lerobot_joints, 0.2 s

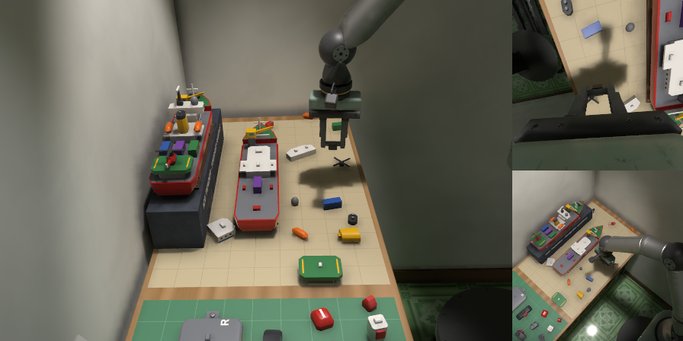R joints 22 35 18 106 -15 42 -78, 540 -70 113, 0 0 -100, 99 -13 0, 33. Torso joints 515. Camera 660 850 649, 6 -83 -55, -100 -3 -6
{"j1.pos": 22.2, "j2.pos": 34.5, "j3.pos": 18.3, "j4.pos": 105.6, "j5.pos": -15.5, "j6.pos": 42.1, "j7.pos": -78.0, "grip.pos": 30, "t1.pos": 514.5}

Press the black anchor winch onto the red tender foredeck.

{"j1.pos": 24.6, "j2.pos": 36.7, "j3.pos": 19.0, "j4.pos": 97.2, "j5.pos": -15.1, "j6.pos": 48.5, "j7.pos": -82.9, "grip.pos": 26, "t1.pos": 514.4}
